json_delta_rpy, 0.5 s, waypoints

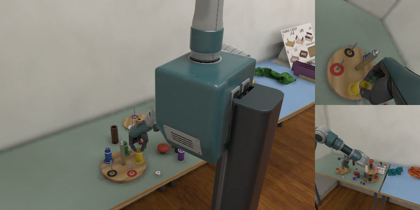R 431 -157 88, -1 0 -100, 80 60 -1, 7, tips 16 31 124, 16 61 125, 7 45 62, -10 43 56, -22 42 51. Base. Camera -274 576 885, 55 -67 -50, -78 -63 -1

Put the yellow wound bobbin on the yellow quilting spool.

{"arm": {"position": {"x": 0.3, "y": -0.2, "z": -0.2}, "grip": 0.19, "thumb": {"thumb_x": -0.1, "thumb_y": -6.9, "thumb_z": 0.0}, "index": {"index_x": -0.8, "index_y": 8.1, "index_z": 0.1}, "middle": {"middle_x": 0.0, "middle_y": -1.0, "middle_z": 7.1}, "ring": {"ring_x": 0.0, "ring_y": -2.0, "ring_z": 6.0}, "little": {"little_x": 0.0, "little_y": -1.0, "little_z": 3.0}}}
